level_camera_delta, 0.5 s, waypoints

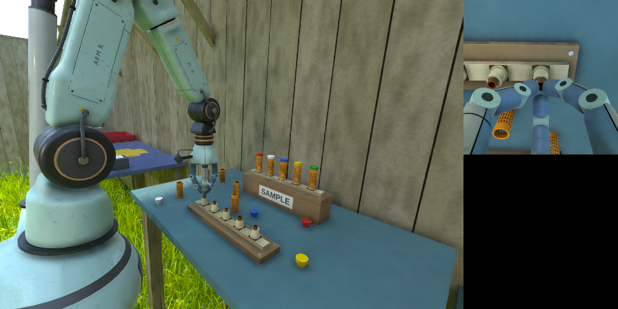R -83 265 645, 0 100 -1, -19 0 98, 6, tips 0 -11 147, 10 6 147, -9 6 147. Base. Camera 346, 1 22 97, 100 -2 0

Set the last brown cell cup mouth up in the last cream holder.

R500502500500500500494t500509499i491495497m510494497 B500500500
